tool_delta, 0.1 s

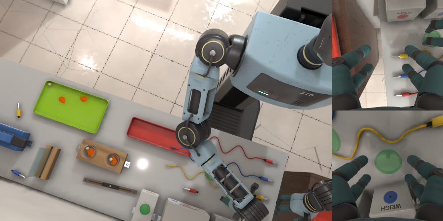R 279 1087 -140, 0 100 1, 83 0 -55, 61, tips 19 -39 131, 19 39 131, -19 39 131, -19 -39 131. L 439 990 -162, -15 93 -34, -92 0 40, 53, tips 18 35 131, 19 -34 131, -19 -34 131, -19 35 131. Base. Camera 1136, 1 98 20, 100 -1 0

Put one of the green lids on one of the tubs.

R497499522500499500501t500500500i500500500m500500500r500500500 L500500500500500500501t500500500i500499500m500500500r500501500
